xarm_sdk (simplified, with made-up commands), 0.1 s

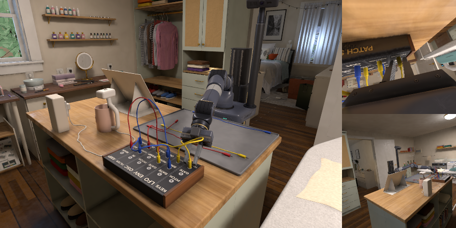R 866 322 65, 76 27 -59, -33 95 1, 23. Base. Camera 1377 697 470, -69 -63 -34, -67 74 -1
arm.set_servo_cartesian([865.5, 321.7, 65.3, 178.6, 53.7, -162.1])
arm.set_gripper_position(174)
base.move(0.0, 0.0, 0.0)

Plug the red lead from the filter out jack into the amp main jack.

arm.set_servo_cartesian([841.0, 314.1, 85.4, 179.5, 51.2, -160.9])
